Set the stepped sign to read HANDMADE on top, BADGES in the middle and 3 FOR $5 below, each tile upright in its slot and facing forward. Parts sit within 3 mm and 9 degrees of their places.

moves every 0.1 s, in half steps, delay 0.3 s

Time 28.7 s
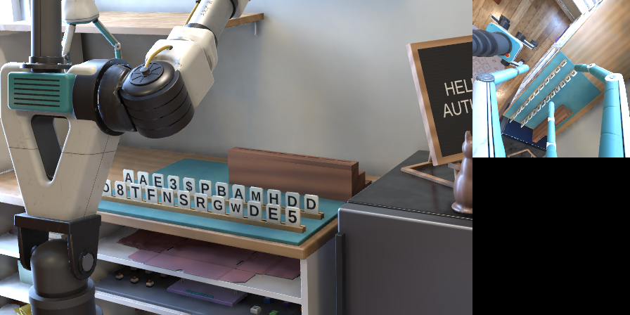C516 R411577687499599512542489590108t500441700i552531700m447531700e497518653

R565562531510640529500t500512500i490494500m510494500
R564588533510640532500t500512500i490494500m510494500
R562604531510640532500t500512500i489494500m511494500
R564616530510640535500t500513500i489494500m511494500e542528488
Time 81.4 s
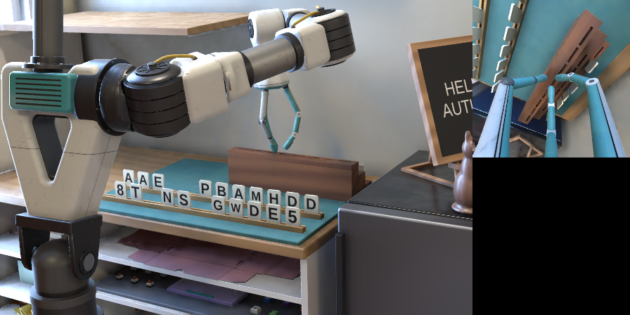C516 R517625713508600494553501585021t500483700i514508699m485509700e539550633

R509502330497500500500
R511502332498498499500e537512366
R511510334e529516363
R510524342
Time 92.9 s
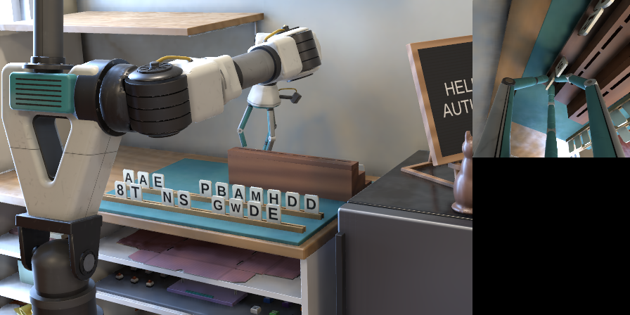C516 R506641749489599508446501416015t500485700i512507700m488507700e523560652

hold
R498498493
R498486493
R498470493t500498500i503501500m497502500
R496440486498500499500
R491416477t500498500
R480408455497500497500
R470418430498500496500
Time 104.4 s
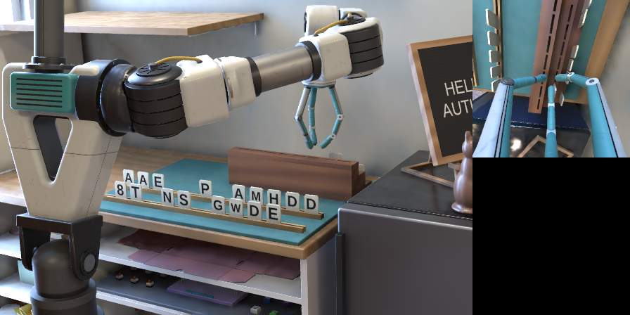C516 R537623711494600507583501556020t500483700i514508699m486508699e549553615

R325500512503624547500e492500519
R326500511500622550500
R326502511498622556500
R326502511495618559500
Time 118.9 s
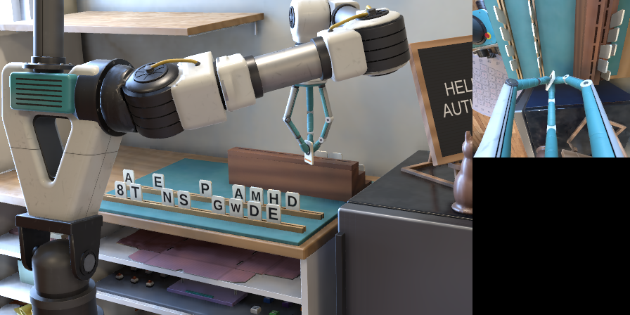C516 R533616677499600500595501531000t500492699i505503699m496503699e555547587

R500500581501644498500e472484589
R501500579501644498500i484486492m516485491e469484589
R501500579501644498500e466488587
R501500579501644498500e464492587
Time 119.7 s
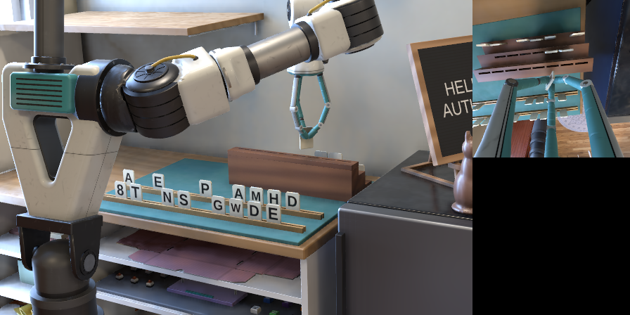C516 R533615704500600500527500404000t500491699i505503699m496503699e547541612

R499528541501578498500
R501548524501550498500
R501562511
R502558501503512500500
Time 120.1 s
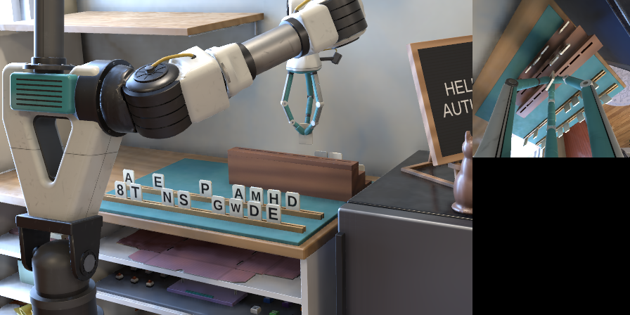C516 R533616716500600500461499408000t500491699i505503699m496503699e542540623

R500546497m515485491
R500526497
R500514497
R501506496
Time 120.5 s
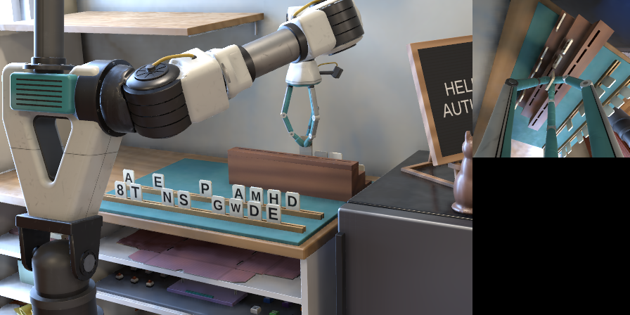C516 R534625718500600500446500416000t500491699i505503699m496503699e541543627

hold
hold
hold
Ri485486492m514485491
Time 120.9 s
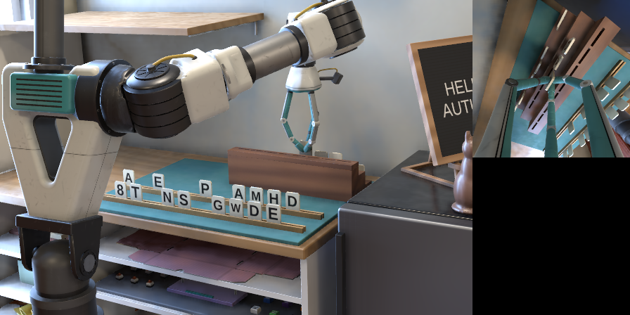C516 R534627718500600501446500416000t500491699i505503699m496503699e541545627

R501504498500500497500
R502508501
R500510500
R501512498500500497500
R501514496
R500514497
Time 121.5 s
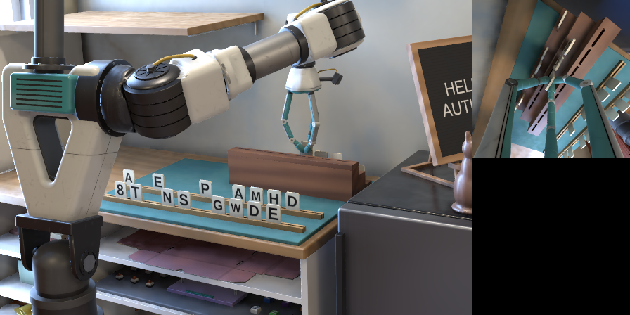C516 R534628719501600500446501416000t500491699i505502699m496502699e541545627

R500514497
R500514497
R501514496
R500514497t500513495i489489494m510488494
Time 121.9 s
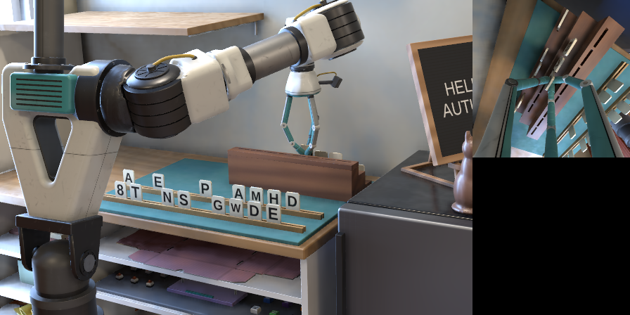C516 R534630719502600500446501416000t500491699i505502699m496502699e541546628

Rt500504498i496496498m503496498
Rt500499500i501500500m499500500
Ri501501500m499501500
Rt500499500i502501500m499501500
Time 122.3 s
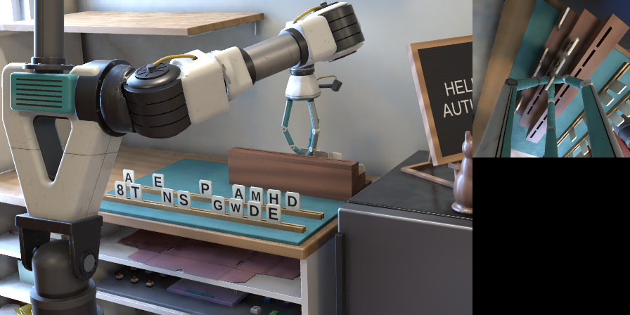C516 R534633719502600500446501416000t500490699i505502699m496502699e541547628

Rt500499500i502501500m498501500
Rt500496500i504502500m496502500
hold
Rt500498500i504502500m496502500
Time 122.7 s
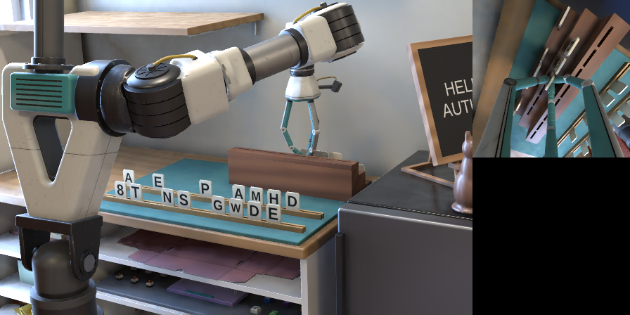C516 R534633719502600500446501416005t500488699i507504699m494504699e541547628

Rt500501500m497502500
R501500496m497501500
Ri501501500
hold
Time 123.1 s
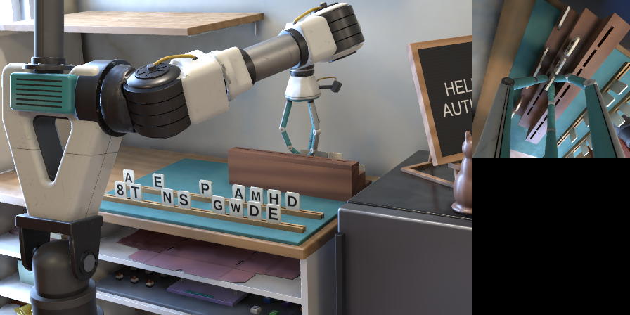C516 R534633719502600500446501416013t500485699i511506699m490506699e541547628

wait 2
R500500494
R498498493
R500486494
R498470496t500497500i502501500m498502500
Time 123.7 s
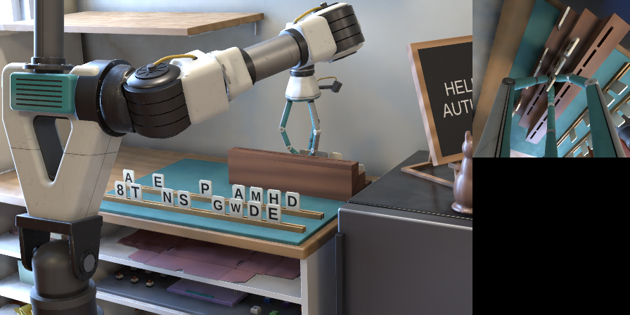C516 R534633719502600500446501416015t500486699i512507699m488507699e541547628

R497444495
R492426488
R478432474e495470493
R459452455e501472483
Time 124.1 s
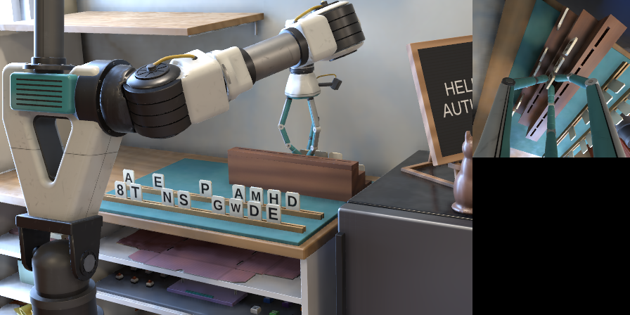C516 R534630718502600500446501416018t500484699i513508699m487508699e541546628

R433474433499498502500e510476466
R411488413e515480460
R394496396e520484451
R382498385500498503500e517486452
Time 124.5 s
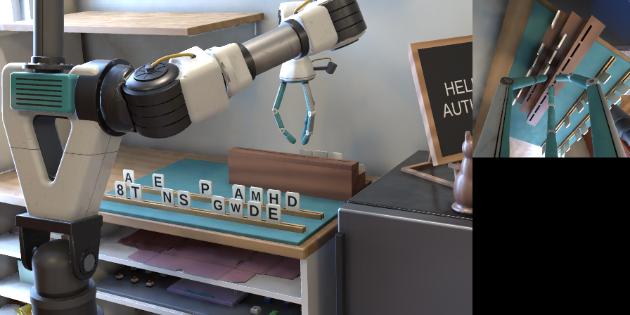C516 R529620714502600500446502416020t500483699i514508699m486509699e542541624

R374504379e512488461
R371514376499498504500e510490466
R374530379497498503500
R379550380497498503500
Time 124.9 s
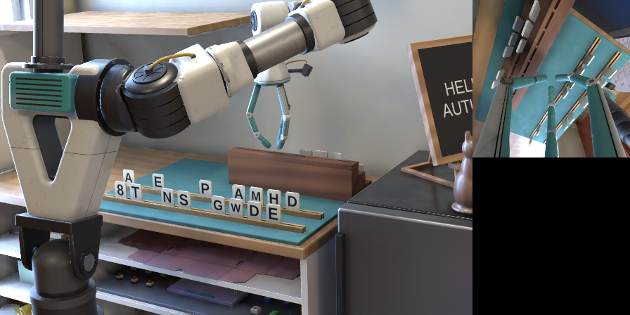C516 R512619698502600501447502415020t500483699i514508699m486509699e545536615

R393568394497498503500
R408578410
R433566433
R455550454
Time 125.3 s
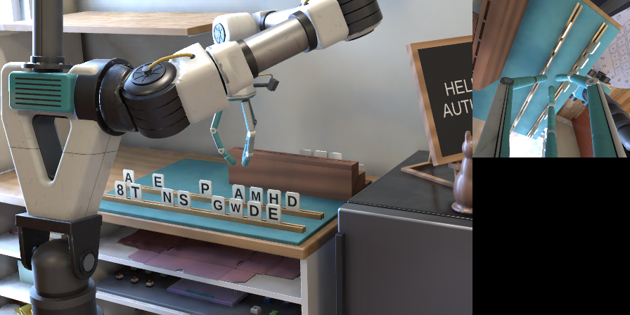C516 R492625679501600501448501415020t500483699i514508699m486509699e547535609

R475528474
hold
hold
hold
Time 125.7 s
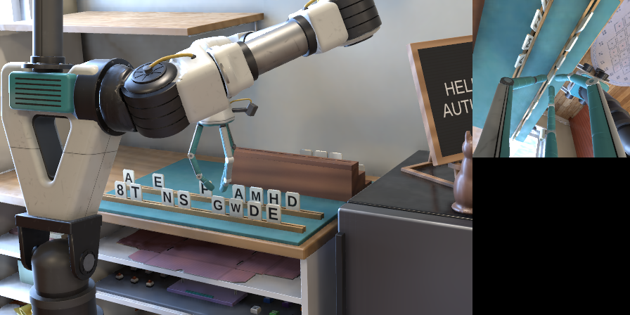C516 R481635669500600500448500415020t500483699i514508699m486509699e547538612

hold
R498514499500498500500
R497528497t500502500i498499500m502499500e496508517
R497540497t500504500i497498500m503498500
R498542499t500504500i497498500m503498500
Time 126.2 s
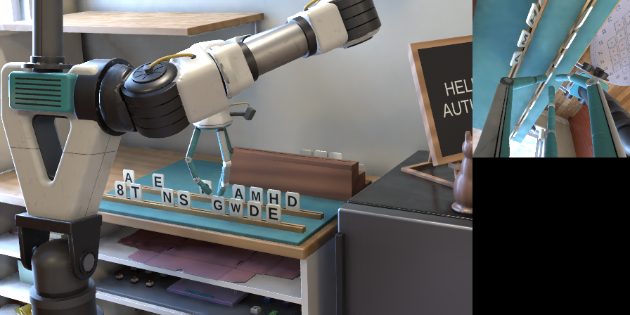C516 R480636668500600500448500414020t500483699i514508699m486509699e547538612

R500536497t500504500i497498500m503498500
R501526498502500501500t500504500i497498500m503498500
R501516498t500504500i497498500m503498500
Rt500504500i497498500m503498500
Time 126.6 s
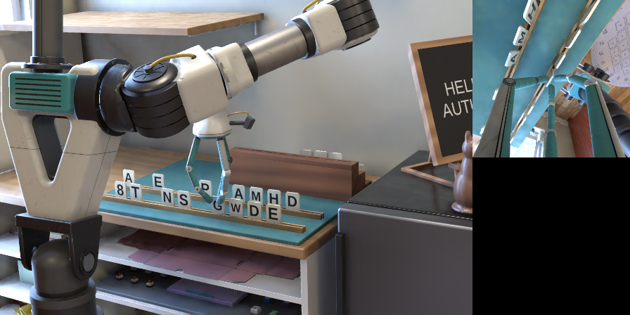C516 R479642668500600500449500414013t500487699i511506699m489507699e546540615

Rt500499500i496498500m504498500
Rm504498500
R500498497i496497500m504497500
R500492497i496497500m504497500
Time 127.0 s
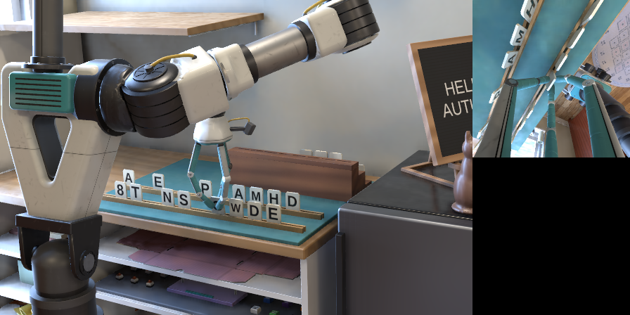C516 R480644668500600500449500414006t500490700i508505699m492505699e546541615

R500478497t500502499i499499499m501499499
R501462498t500508498i492495496m509495496
R504434501500494500500t500514495i484491492m516491492
R509406508500484500500t500517494i480489490m520488490
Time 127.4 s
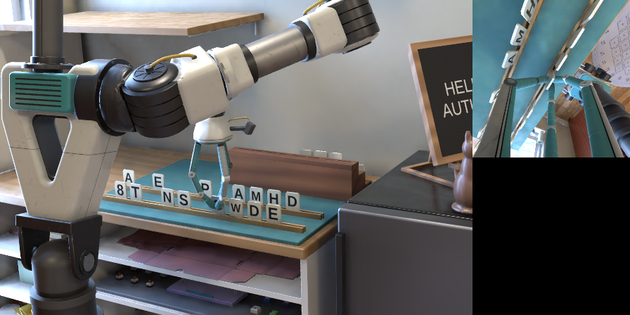C516 R479644668500600500449500414003t500488700i506503700m495503700e546541615

R520386520500464500500e494464479
R533380535500440500500i480488490e495466481
R547398555500408500500t500515494
R562422573500384500500
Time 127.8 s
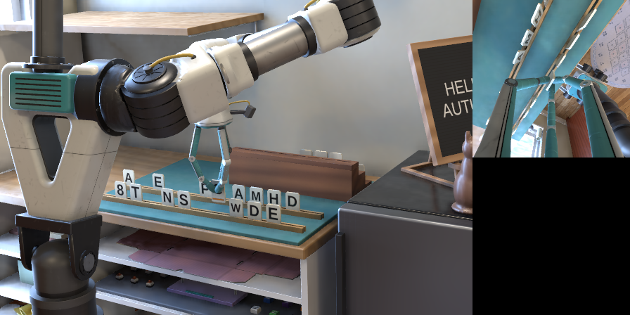C516 R480633669500600500453500412000t500491699i504503699m496503699e546538612

R571454583500366500500
R576478587500358500500e496528536
R576494590501354498500e494530545
R576498590501352498500
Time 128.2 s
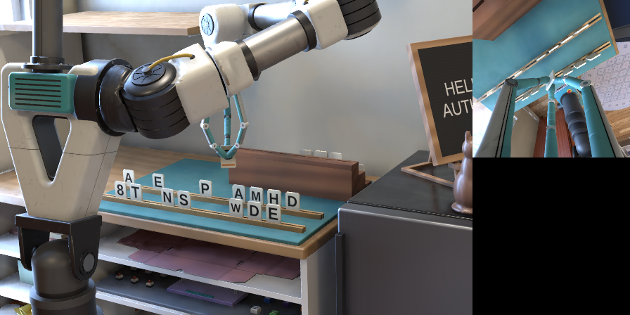C516 R488617679500600500502500400000t500491699i504503699m496503699e546534609

R576500590503352500500
R578500591503352500500e483528554
R579502590503352500500
R576500590503352500500
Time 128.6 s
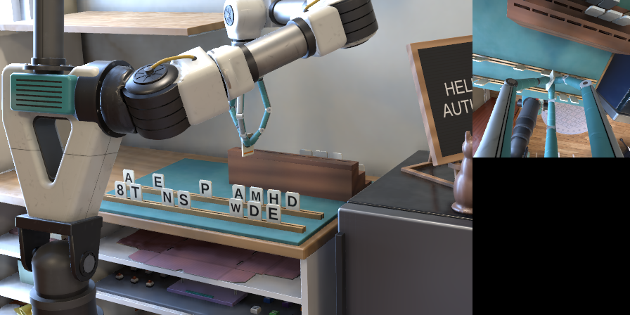C516 R500615694499600499574500433000t500491699i504503699m496503699e546539614

R576502590503352500500
R576504587503356500500
R568514578503368500500
R558528567504386498500
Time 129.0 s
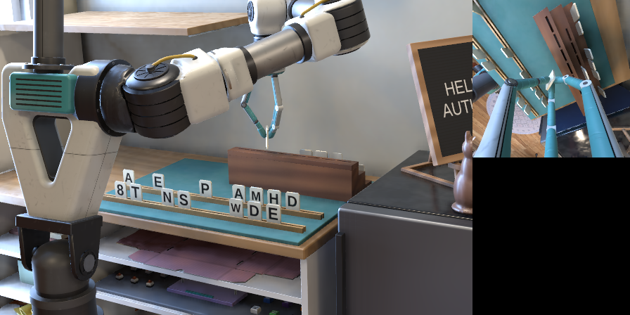C516 R513615709499600499600501508000t500491699i504503699m496503699e543543622

R543548549503414497500
R530562533503440497500e478536542
R517558517501466498500e484532528
R509546505e488524524
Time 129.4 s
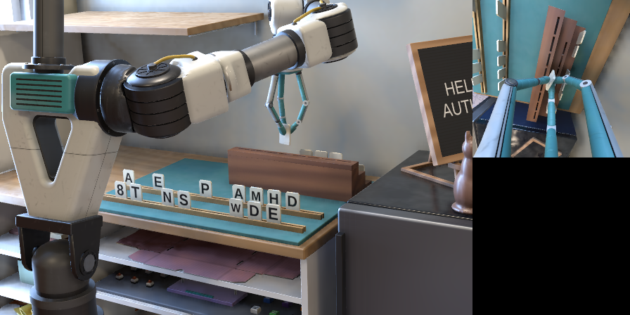C516 R523618722499600500570501572000t500491699i504503699m496503699e539548631

R503526500
R500514497
hold
hold
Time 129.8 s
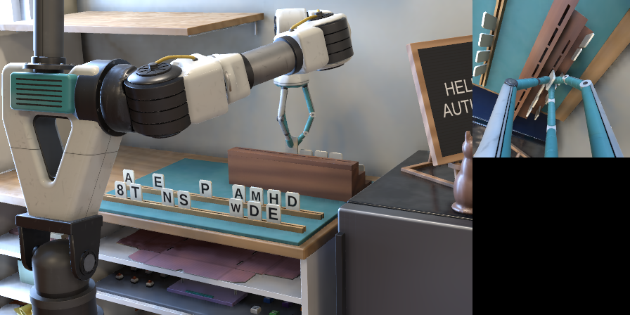C516 R526626726500600499554501584000t500491699i504503699m496503699e538552635

hold
R501500496501500498500
R501504493503502497500
R501506490507504495500
R501510490
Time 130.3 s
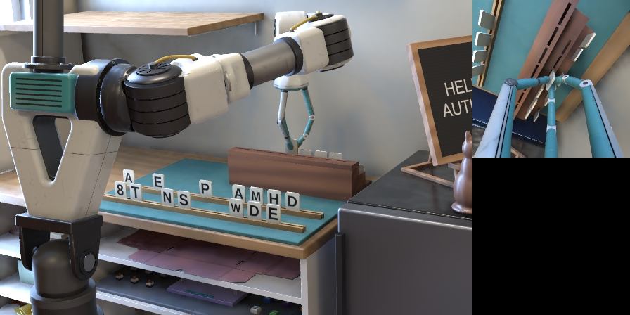C516 R526628726500600500554500584000t500491699i504503699m496503699e538553635

R501512493
R501514496
R500516497
R500514497
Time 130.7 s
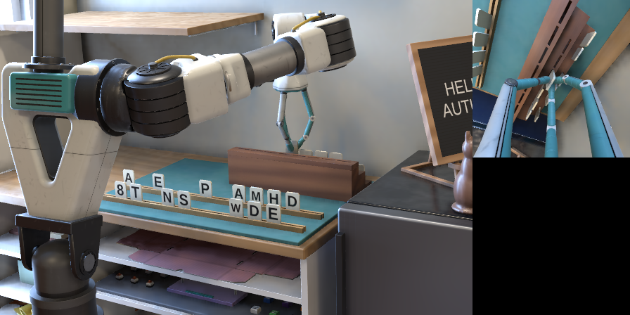C516 R526628725502600502555497584000t500491699i504503699m496503699e539552633

R500514497
R500514497
R501514496t500511496i485491493m515491493
R501510496t500504499i495497498m505497498
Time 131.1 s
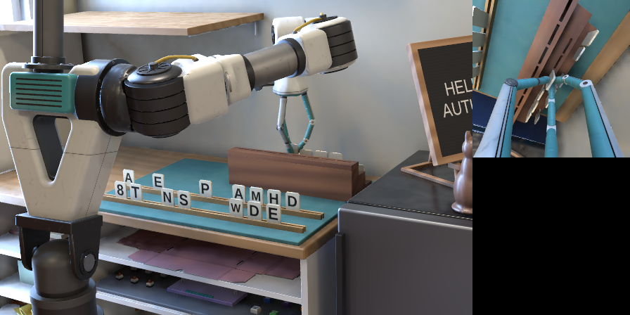C516 R527631725502600503555497583000t500491699i504503699m496503699e539553633

Rt500499500i501500500m499500500
Rt500499500i501501500m499501500
Rt500498500i501501500m498501500
Rt500498500i502501500m498501500
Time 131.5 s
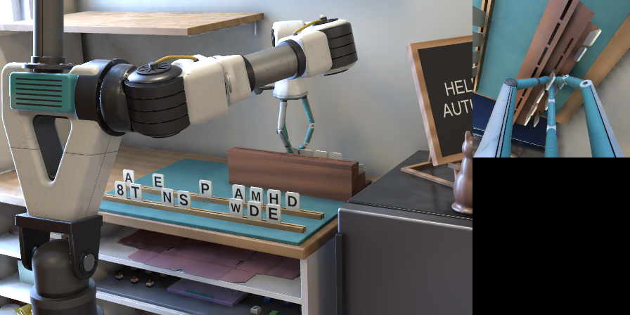C516 R527633725502600503555497583000t500491699i505503699m496503699e539554633

Rt500497500i503501500m497501500
Ri503501500m497501500
Ri504502500m495502500
hold
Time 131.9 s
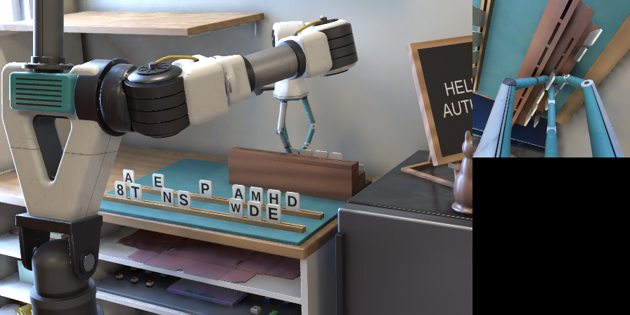C516 R527633725502600503555497583006t500488699i507505699m493505699e540555633

hold
hold
hold
R500500497
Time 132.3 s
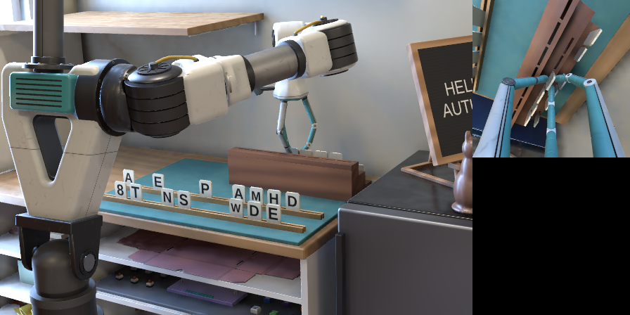C516 R527633725502600503555497583014t500487699i511507699m488507699e540555633

R501498498
R501486498t500498501
R500472497t500496500i503501500m498501500
R492454494503506497500t500498500i503502500
R480446486507514495500t500499500m498501500
R455452473515532489500
R431466458524550484500
